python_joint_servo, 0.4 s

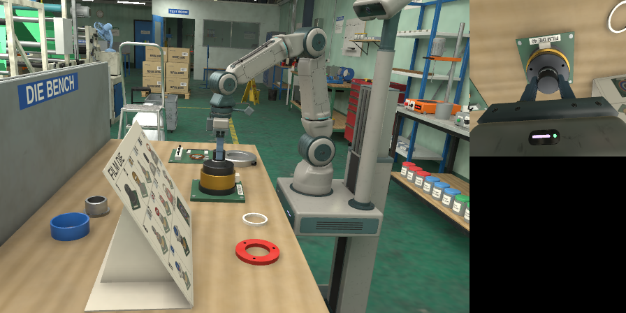R joints -7 7 18 113 -2 61 -150, 428 166 132, 0 0 -100, 5 100 0, 40. Torso joints 427. Base. Camera 499 1352 471, -10 -96 -28, -99 8 6
arm.servo_j([-0.128, 0.114, 0.320, 1.966, -0.043, 1.064, -2.624])
arm.gripper.move(0.040)
torso.move(0.427)
base.move(0.000, 0.000, 0.000)

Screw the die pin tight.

arm.servo_j([-0.122, 0.117, 0.324, 1.967, -0.045, 1.062, -2.694])
arm.gripper.move(0.000)
